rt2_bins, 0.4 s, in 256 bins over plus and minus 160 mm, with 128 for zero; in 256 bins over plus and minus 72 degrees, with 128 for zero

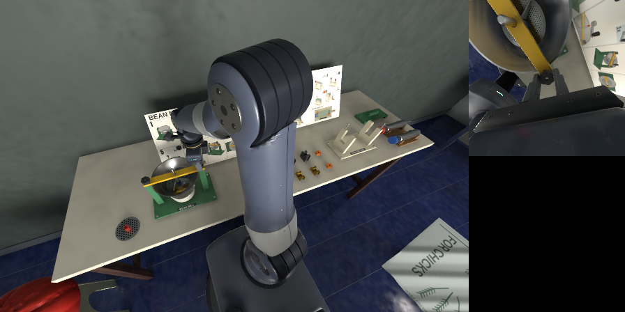R 423 112 190, -1 -1 -100, 97 -25 -1, 28. Base. Camera 11 127 742, 58 -22 -79, -36 -93 0

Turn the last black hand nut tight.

0 128 128 128 128 127 43 255 128 128 128
